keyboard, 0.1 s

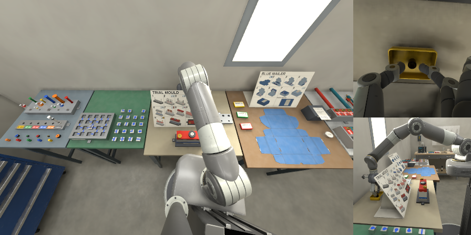R 57 815 701, 0 100 0, 100 0 0, 30, tips 0 -28 176, 30 119 162, 0 26 178, -30 124 157. Base. Camera 860, 0 85 52, 100 0 0

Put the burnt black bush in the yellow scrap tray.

> d1 r16 s1 index 0 -2 2
